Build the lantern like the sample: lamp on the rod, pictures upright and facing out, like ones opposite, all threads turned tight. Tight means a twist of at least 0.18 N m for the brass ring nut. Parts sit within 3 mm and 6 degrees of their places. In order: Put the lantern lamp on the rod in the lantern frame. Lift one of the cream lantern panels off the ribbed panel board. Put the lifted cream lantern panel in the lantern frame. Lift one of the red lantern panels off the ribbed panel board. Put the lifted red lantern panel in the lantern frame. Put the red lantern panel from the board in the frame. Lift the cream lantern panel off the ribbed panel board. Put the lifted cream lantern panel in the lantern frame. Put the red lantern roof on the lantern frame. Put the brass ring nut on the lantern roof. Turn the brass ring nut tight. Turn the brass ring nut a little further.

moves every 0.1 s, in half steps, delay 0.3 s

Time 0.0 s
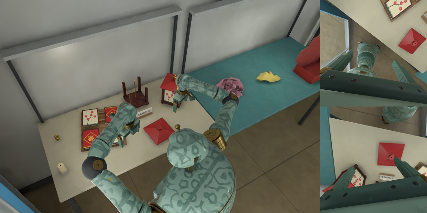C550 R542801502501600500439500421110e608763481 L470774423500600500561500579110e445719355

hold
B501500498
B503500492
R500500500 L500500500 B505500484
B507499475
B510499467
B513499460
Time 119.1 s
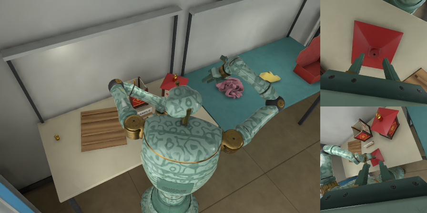C550 R573749503446580524582545535030e656739456 L512846494501600500419500442052e445763502

L498516499
L498506499
hold
hold
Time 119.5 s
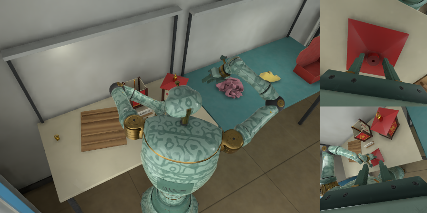C550 R573749503446580524582545535030e656739456 L511853494501600500419500442052e445768502

L501500498500500500460
L500500500500500500460
L500500500500500500460
hold
L501498498500500500460
L500498500500500500490
L500498500500500500490
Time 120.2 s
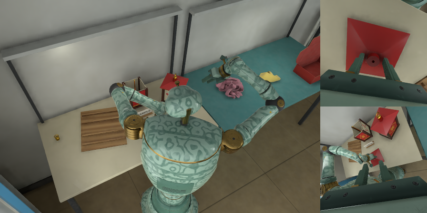C550 R573749503446580524582545535030e656739456 L511853494501600500419501442033e445768502

L500492500500500500490
L501480498
L500460500
L500440500
L500422500
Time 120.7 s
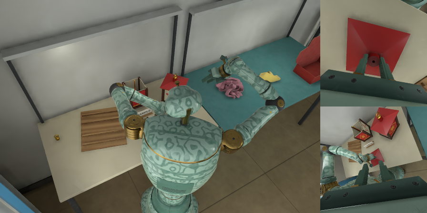C550 R573749503446580524582545535030e656739456 L511852494501600500419500442032e445767502

L500414500
L500430500
L500452500
L500476500
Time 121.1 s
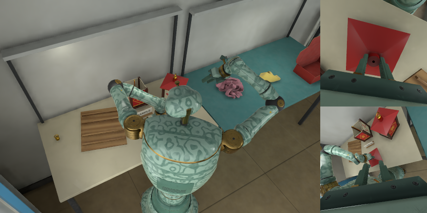C550 R572749503446580524582545535030e656739456 L511841494501600500419501442032e444760502

hold
hold
hold
hold
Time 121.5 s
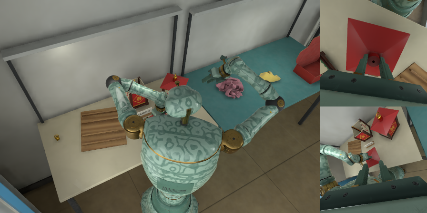C550 R573749503446580524582545535030e656739456 L511830494500600500419500442032e442752501

L493488506500488500500
L482472516500474500500
L465450531500452500500
L452432543500434500500
L444420552500420500500e452440454
L439414557500412500500
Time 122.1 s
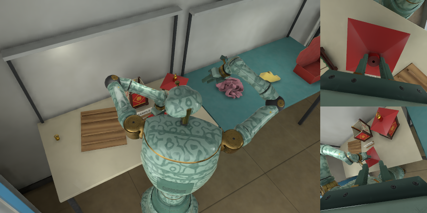C550 R573749503446580524582545535030e656739456 L509827497501600500427500431032e438748498

L438408561501410503500
L439410559501410503500
L442416556499416502500
L446422551499422502500
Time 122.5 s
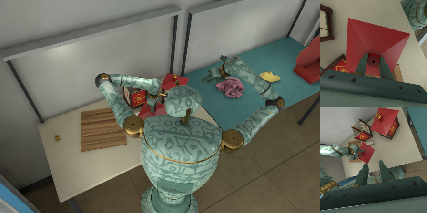C550 R573749503445580524582545535030e656739456 L497810508501600500479500402032e428736488

L461442538499442502500
L475462524501464503500
L486482512502482501500
hold
